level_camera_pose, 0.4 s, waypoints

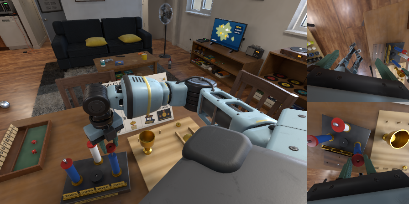R -156 450 335, 0 100 0, 74 0 67, 34. L -350 215 -110, -1 100 -1, 7 1 100, 110. Base. Head -46 37. Camera 1414, 0 60 80, 100 0 0
R461612334500600500574500567034 L412554222499600499507501600110 B500500500 E500500

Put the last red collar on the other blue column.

R461613334500600500574500568000 L413554223
